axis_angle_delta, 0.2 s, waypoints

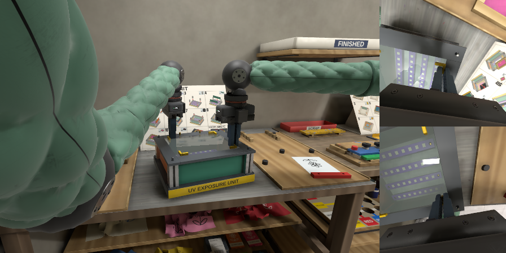R 648 -300 121, -1 0 -100, -26 -97 0, 6. L 828 -179 121, 1 0 -100, 97 -26 1, 6. Base. Camera 213 161 353, 80 -54 -28, -56 -83 0

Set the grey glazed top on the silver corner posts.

right position: 0.0 0.0 -0.2; rotation: 0.26 -0.82 -0.51 0.7; gripper: 1.6
left position: 0.0 0.0 0.0; rotation: -0.28 0.17 -0.95 0.3; gripper: 1.3
base: -0.1 -0.1 0.0
